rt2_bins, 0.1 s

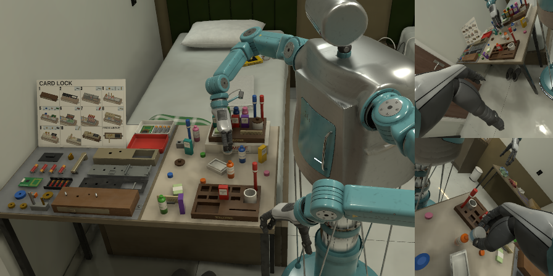R 328 -267 950, 0 0 -100, 28 96 0, 27, tips 15 25 125, 24 67 126, 7 67 125. L 376 305 1045, 0 0 -100, -47 88 0, 96, tips 15 12 123, 21 -106 124, 4 -106 125. Base. Camera 728 971 1854, -21 -80 -55, -95 31 -9

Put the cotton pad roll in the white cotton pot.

0 127 146 126 128 128 142 221 128 128 128 128 128 128 128 128 128 128 128 128 128 128 128 0 128 128 128 128 128 128 128 128 128 128 128 128
